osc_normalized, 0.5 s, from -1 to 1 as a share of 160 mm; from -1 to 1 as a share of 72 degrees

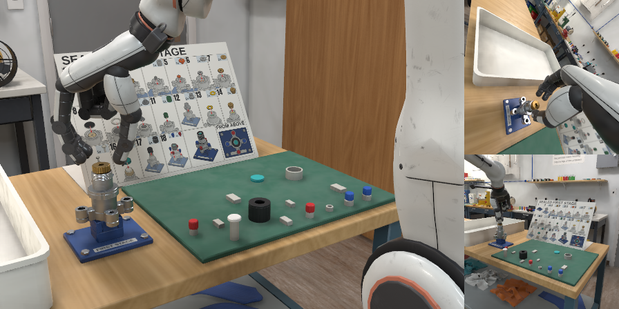R 621 50 157, 13 -4 -99, 71 70 6, 38, tips 22 36 177, 34 96 178, 9 96 178, -14 57 93, -30 56 84. Base. Camera -97 340 406, 75 -57 -32, -61 -79 0

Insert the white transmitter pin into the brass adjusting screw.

[-0.002, 0.000, 0.040, 0.000, 0.000, 0.000, 0.44, 0.000, 0.000, 0.000, 0.000, 0.000, 0.000, 0.000, 0.000, 0.000, 0.000, 0.000, 0.000, 0.000, 0.000, 0.000, 0.000, 0.000, 0.000]
